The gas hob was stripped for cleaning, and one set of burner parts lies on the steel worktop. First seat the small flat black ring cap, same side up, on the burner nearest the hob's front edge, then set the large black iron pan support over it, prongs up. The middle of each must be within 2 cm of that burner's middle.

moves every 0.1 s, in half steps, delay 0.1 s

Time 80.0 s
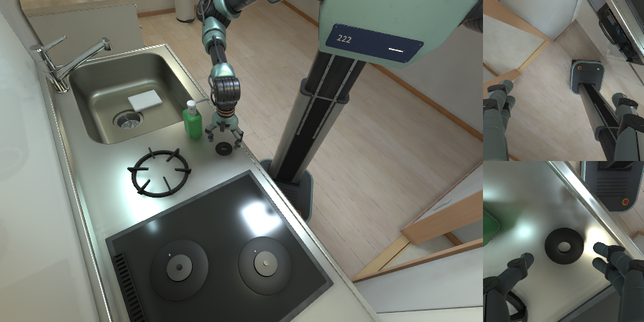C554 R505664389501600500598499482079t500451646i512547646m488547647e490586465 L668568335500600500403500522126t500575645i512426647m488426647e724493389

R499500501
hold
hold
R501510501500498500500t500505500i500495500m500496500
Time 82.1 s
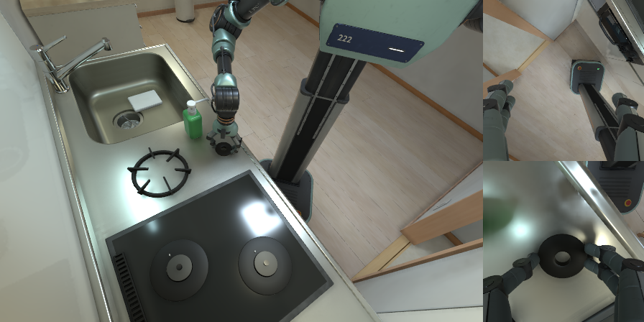C554 R506673388501600499599499484057t500461645i512535646m488535646e501595466 L668568336500600500403500522126t500575645i512426647m488426647e724493389

R497506503t500516498m500487498
R497480503t500514499m500488499
R499452499i500489499m500489499
R505436480t500513498i500490499
R514442459m500490498
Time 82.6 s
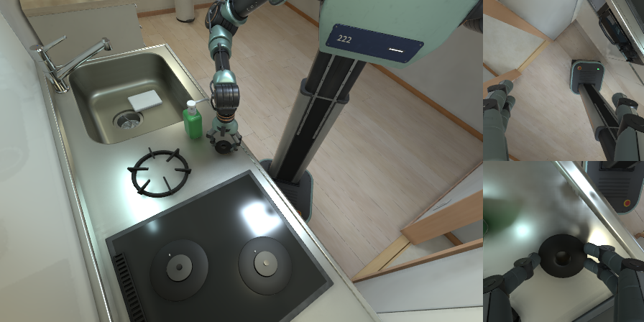C554 R506667388501600500599499484057t500461645i512534646m488535647e494591464 L667568335500600500403500522126t500575645i512426647m488426647e724493389

R523458434500502500500
R530478416t500512498
R535486404
R535488401501502501500
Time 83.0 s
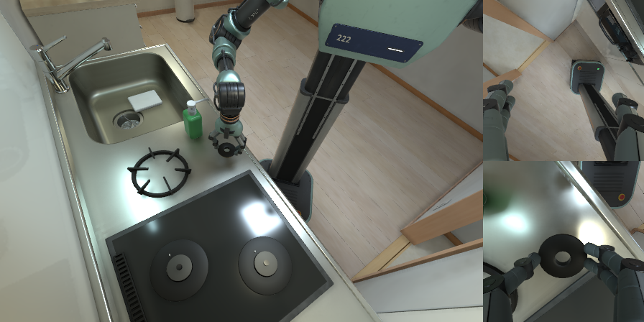C554 R511659372502600500598498483057t500461645i512534646m488535646e511610449 L667568336500600500403500522126t500575645i512426647m488426647e724493389

R534490400
R532492404
R532492404
R531492406497502500500
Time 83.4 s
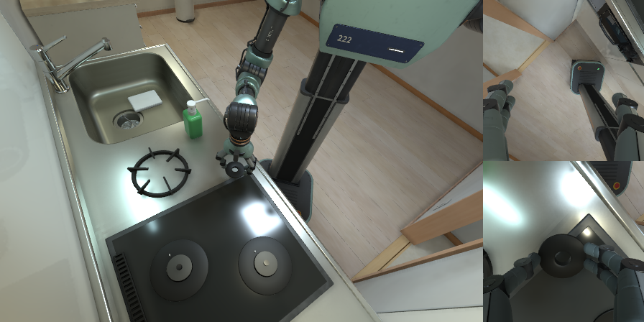C554 R518657350501600501598499482057t500461645i512534646m488534646e532619423 L668568335500600500403500522126t500575645i512426647m488426647e724493389

R532494404
R531496406499502501500
R532496404
R532498404500502500500i500492499m500491499
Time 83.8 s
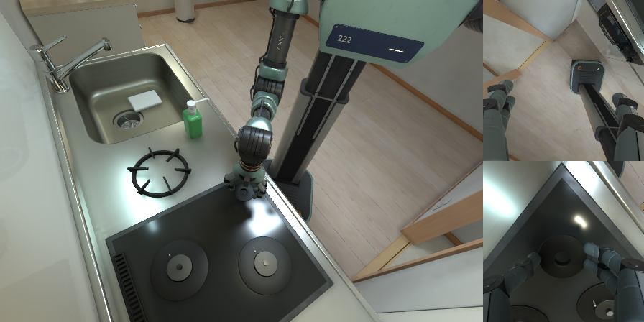C554 R525657329501600500598499481057t500461645i512534646m488534646e543616402 L668568335500600500403500522126t500575645i512426647m488426647e724493389

R531500403499504499500
R530500404
R530502404497502500500
R530504407
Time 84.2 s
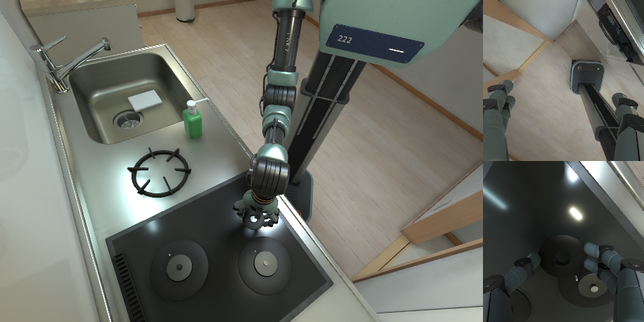C554 R532657307501600500598499479057t500461645i512535647m488535647e546607382 L668568335500600500403500522126t500575645i512426647m488426647e724493389

R527506416
R526508423
R518510443500502500500
R513508460
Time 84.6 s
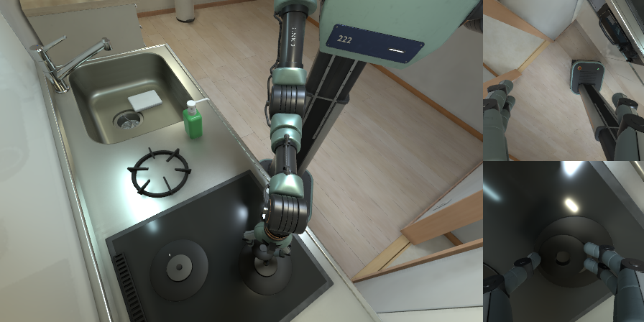C554 R539659289501600500598499479057t500461645i512535647m488535647e545594366 L668568335500600500403500522126t500575645i512426647m488426647e724493389

R506504479
hold
hold
hold
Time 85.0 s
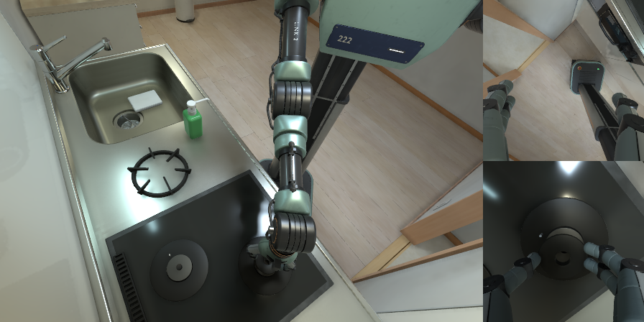C554 R540660284501600501598499478057t500461645i512535647m488535647e545589363 L668568335500600500403500522126t500575645i512426647m488426647e725494389

hold
hold
hold
R499496504
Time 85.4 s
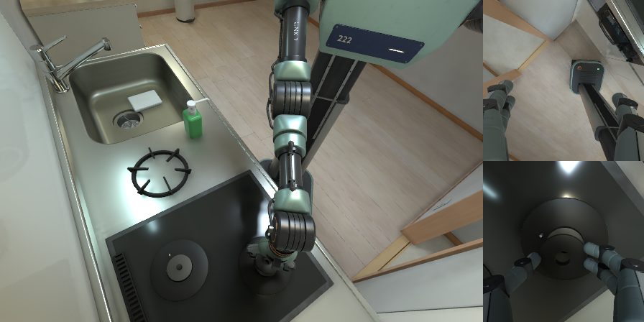C554 R540660284501600500598499478057t500461645i512535647m488535647e545589363 L668568335500600500403500522126t500575645i512426647m488426647e724494389

hold
hold
R499498504
hold
R500504503
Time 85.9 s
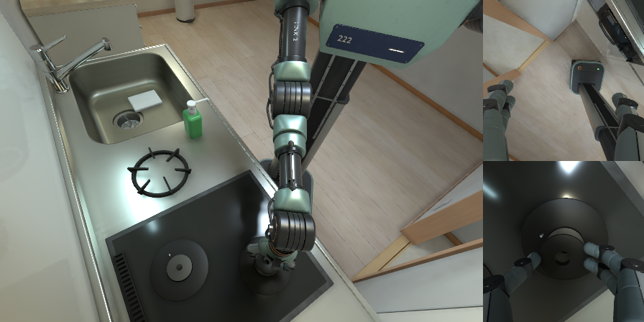C554 R540660284501600500598499478057t500461645i512535647m488535647e545590363 L668568335500600500403500522126t500575645i512426647m488426647e724494389

R503514503499500499500
R504520504
R503522506
R502518504
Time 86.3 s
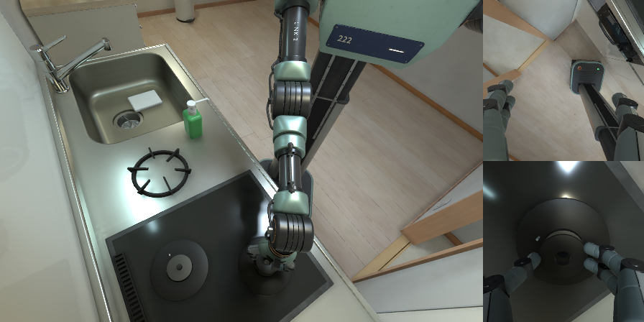C554 R541665284501600500598499478057t500461645i512535647m488535647e545589363 L668568335500600500403500522126t500575645i512426647m488426647e724494389

R500514503
R499510501
hold
R499500504
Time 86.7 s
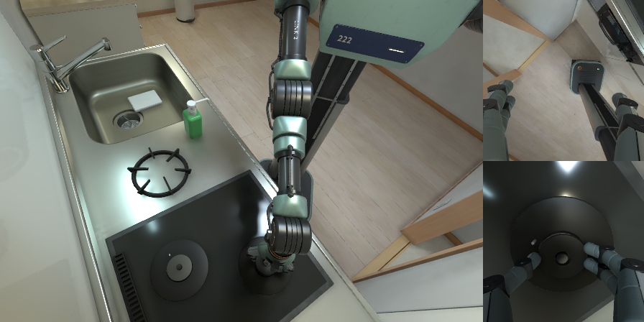C554 R541667284501600500597499478057t500461645i512535647m488535647e544588361 L668568335500600500403500522126t500575645i512426647m488426647e724494389

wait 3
R499500504t500509499i500493499m500492499
Rt500504500i500497500m500497500
Rt500499500i500501500m500501500
Rt500498500i500502500m500502500
Rt500497500i500503500m500503500
Rt500496500i500504500m500504500
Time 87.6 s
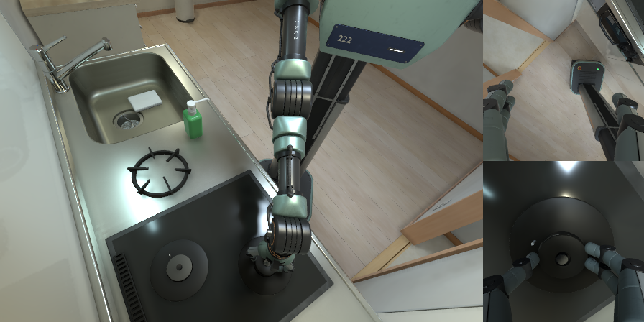C554 R541668284501600500598499478062t500458645i512537647m488537647e544588361 L668568335500600500403500522126t500575645i512426647m488426647e724493389

Rt500490500i500512500m500511500
Rt500493500
Rt500496500i500508500
hold
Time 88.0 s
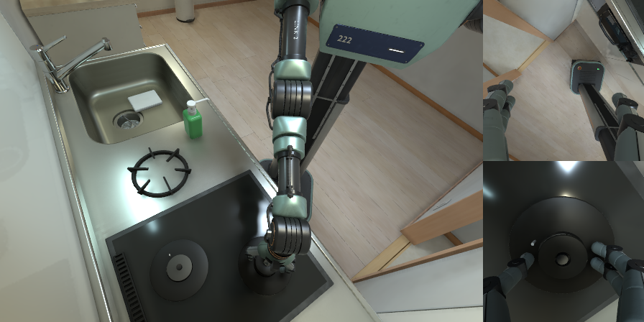C554 R541668284501600500597499478080t500451646i512547647m488547647e544588362 L668568335500600500403500522126t500575645i512426647m488426647e724494389

hold
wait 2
R496486504
R492470509
R485456516
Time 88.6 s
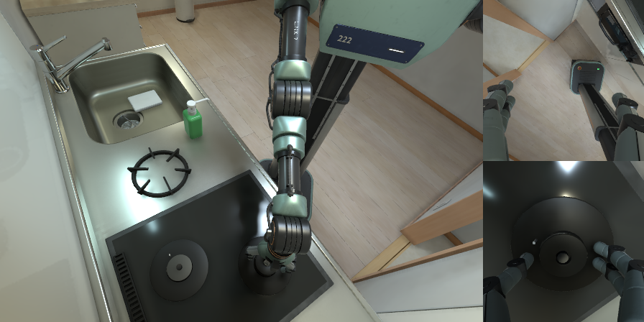C554 R540665285501600500598499478080t500451646i512548647m488548647e544590363 L668568335500600500403500522126t500575645i512426647m488426647e724494389

R474448525499502501500
R457456542499522501500
R440466558497546500500
R430480566497560500500
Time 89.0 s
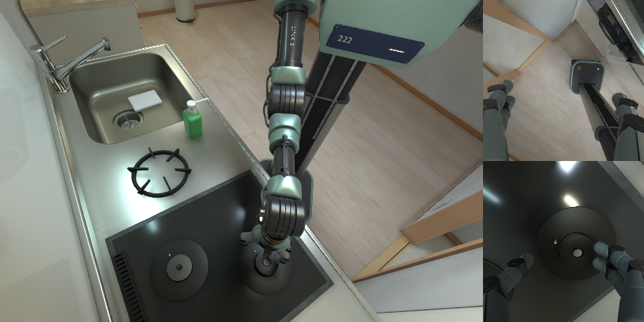C554 R532656293501600498592499462080t500451646i512548647m488548647e543600373 L668568335500600500403500522126t500575645i512426647m488426647e724494389

R430492563496564502500
R434498559496564499500
R438500557496566499500
R442498553494566497500
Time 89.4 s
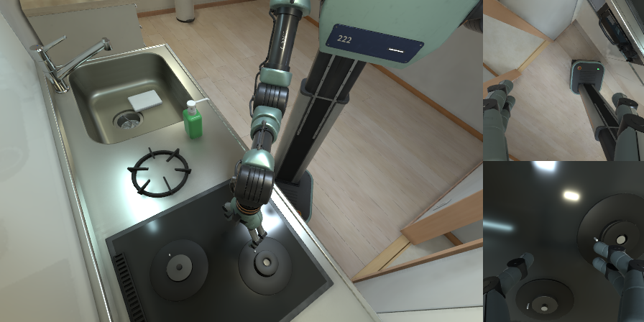C554 R518655306499600495564496423080t500451646i512548647m488548647e535609386 L668568335500600500403500522126t500575645i512426647m488426647e724493389

R444498554494566497500
R446498551494564495500
R446498551494566495500
R448498547494566495500
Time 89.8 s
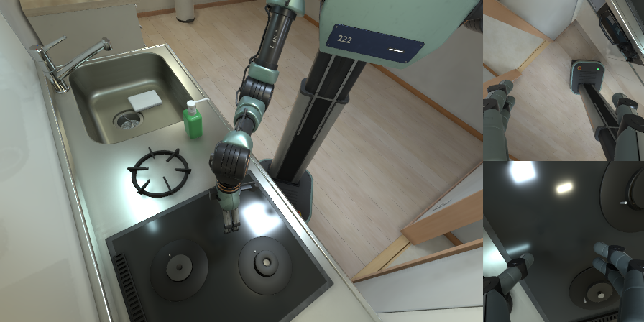C554 R506655316499600490519491402080t500451646i512548647m488548647e525613398 L668568335500600500403500522126t500575645i512426647m488426647e724493389

R449498545494566492500
R452498545494564492500
R452500545495564490500
R453500544494564489500
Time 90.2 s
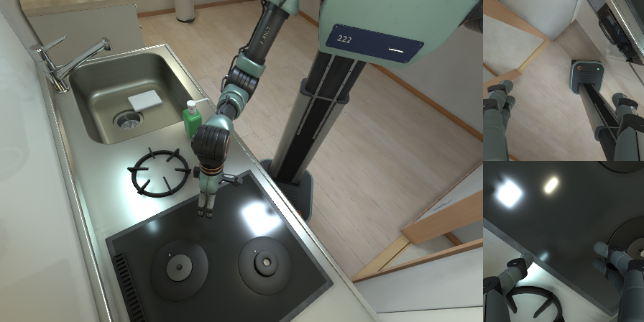C554 R495655326499599487470487405080t500451646i512548647m488548647e513612410 L668568335500600500403500522126t500575645i512426647m488426647e724493389

R455498542494564489500
R455498542495564487500
R455500542497564486500
R455500542497566486500
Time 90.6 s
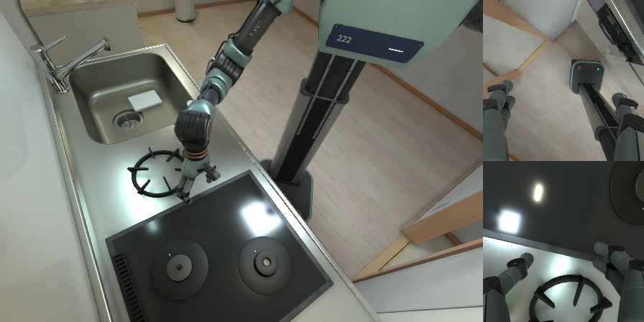C554 R485655335501599483429489430080t500451646i512548647m488548647e500607422 L667568335500600500403500522126t500575645i512426647m488426647e724493389

R455500542497566486500
R455500542497564483500
R457500542498564482500
R456500544499564483500
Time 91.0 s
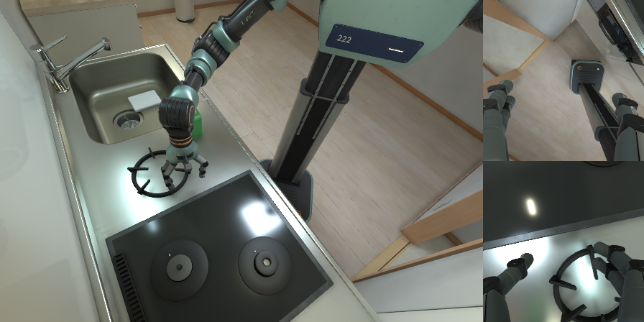C554 R475655344504598480404499472080t500451646i512548647m488548647e488598433 L667568335500600500403500522126t500575645i512426647m488426647e724493389

R453500544499564483500
R451500547501564482500
R449500548502562480500
R445500550504562481500
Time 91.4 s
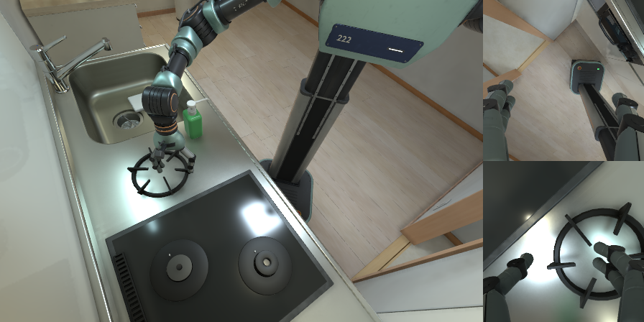C554 R465656353508597478403512520080t500451646i512548647m488548647e478584442 L667568335500600500403500522126t500575645i512426647m488426647e724493389

R444500551504562481500
R442504556505562480500
R438508560507562481500
R439514556507554484500
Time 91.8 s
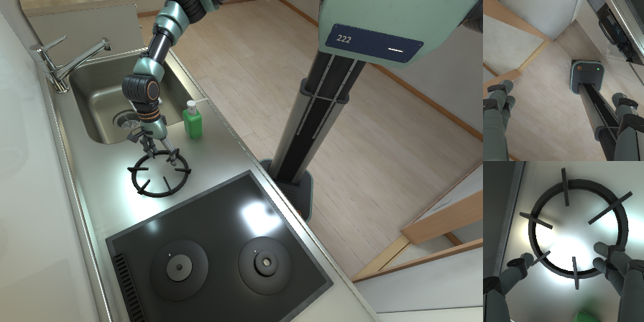C554 R452657365512597478425523562080t500451646i512548647m488548647e471568446 L667568335500600500403500522126t500575645i512426647m488426647e724493389

R445516550505546486500
R459516541504534490500
R468514534504524493500
R484508520
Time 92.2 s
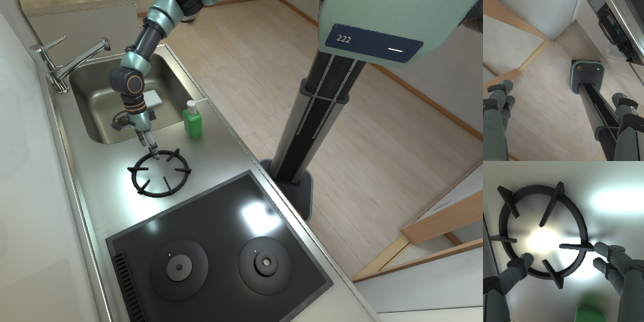C554 R442661374514596478447526581080t500451646i512548647m488548647e471567447 L667568335500600500403500522126t500575645i512426647m488426647e724493389

hold
R501498501500500500500
hold
hold
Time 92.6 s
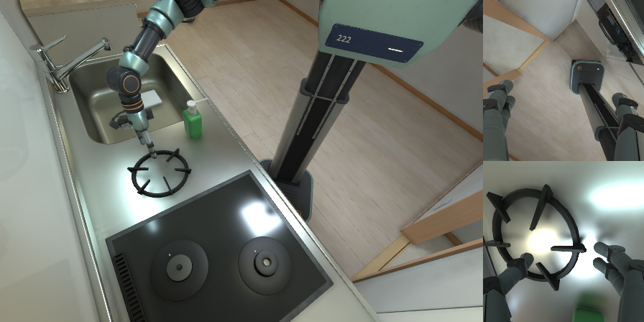C554 R441662374514596478449526582080t500451646i512548647m488548647e471568446 L667568335500600500403500522126t500575645i512426647m488426647e724493389

hold
hold
R504496501
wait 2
R501498501
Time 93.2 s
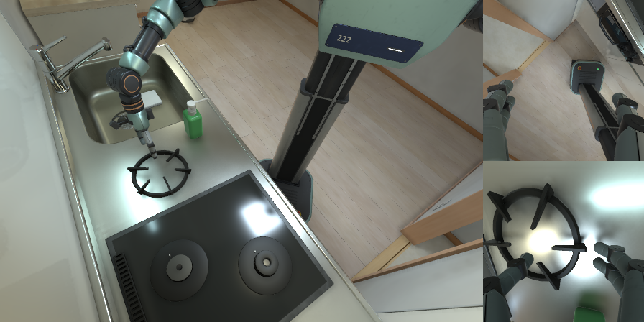C554 R441661374514596478448526582080t500451646i512548647m488548647e471567447 L667568335500600500403500522126t500575645i512426647m488426647e724493389

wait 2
R503506503t500506500i500496500m500495500
R504516501501502501500
R504522498i500495500
R504526498i500495500m500495500
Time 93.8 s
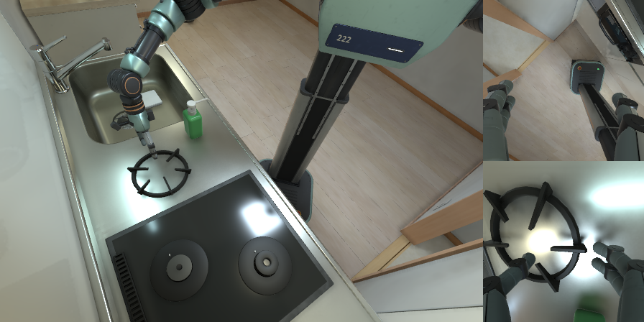C554 R441664374514597478449526582072t500455646i512545647m488544647e473573446 L667568335500600500403500522126t500575645i512426647m488426647e724493389

R504526498t500504500i500495500m500495500
R506522497t500504500i500495500m500495500
R504516498t500505500i500495500m500495500
R503510500t500505500i500495500m500495500
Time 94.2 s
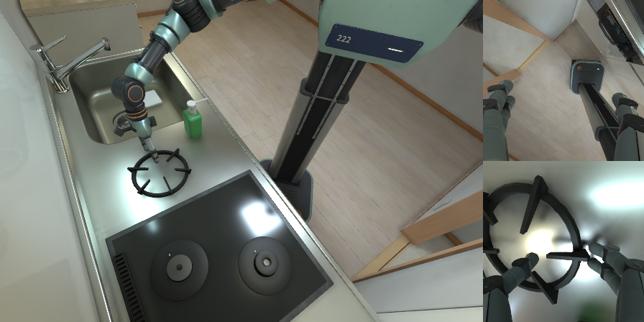C554 R442670373514597478449526582063t500459646i512540647m488539647e476579445 L667568335500600500403500522126t500575645i512426647m488426647e724493389

Rt500505500i500495500m500495500
R501502501t500505500i500495500m500495500
R501502501t500505500i500495500m500495500
R501502501t500505500i500495500m500495500
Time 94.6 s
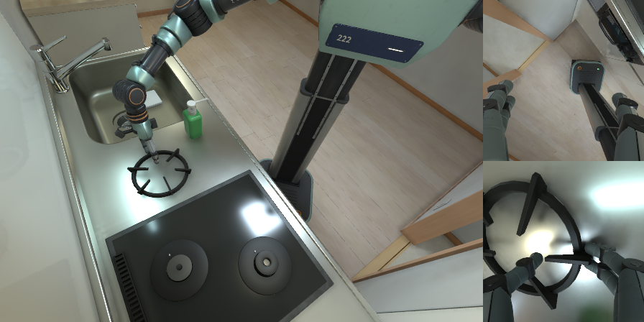C554 R442671373513597478449525582052t500465646i512535647m488534647e477580444 L667568335500600500403500522126t500575645i512426647m488426647e724493389

Rt500505500i500495500m500495500
Rt500505500i500495500m500495500
Rt500502500i500495500m500495500
Rt500500499i500495500m500500499
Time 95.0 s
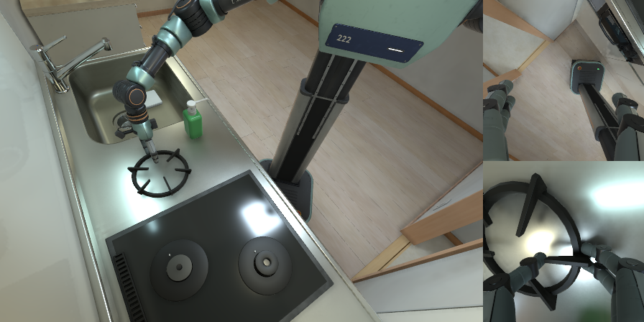C554 R442671373513597478449525582043t500469646i512530647m488529647e477581444 L667568335500600500403500522126t500575645i512426647m488426647e724493389

Rt500512497i500493498m500492498
Rt500524493i500485496m500484496
Rt500533487i500478493m500477493
R501498501t500531488
R501496501i500477493m500476493
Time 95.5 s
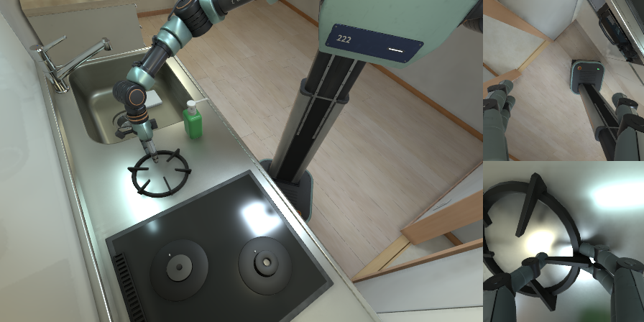C554 R442671373513597479449525582040t500472645i512528646m488528646e477581444 L667568335500600500402500522126t500575645i512426647m488426647e724493389

R504484498
R507468496499502501500
R515448490
R526440484499502499500
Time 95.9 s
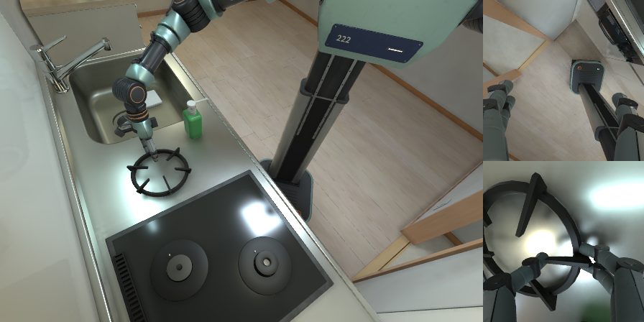C554 R444666372512597479450524583039t500472645i512528646m488528646e474574446 L667568335500600500403500522126t500575645i512426647m488426647e724493389

R547446467499504499500
R566458453499506499500
R578474444499506499500
R580488438497506497500
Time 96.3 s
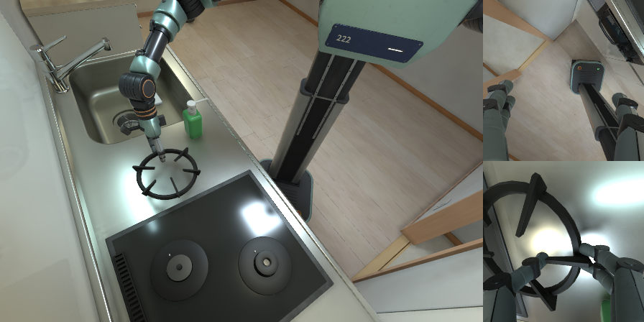C554 R456657363511597479453524585039t500472645i512528646m488528646e472571446 L667568335500600500403500522126t500575645i512426647m488426647e724493389

R582494437497506497500
R583494438497506500500
R586494438497506500500
R584496437496506499500
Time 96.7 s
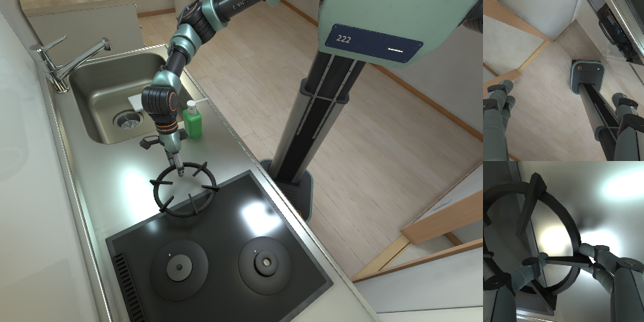C554 R474657349511597478457525587039t500472645i512528646m488528646e483591440 L667568335500600500403500522126t500575645i512426647m488426647e724493389

R584496437497508497500
R583496438499508499500
R584496437497508500500
R582498439497506500500
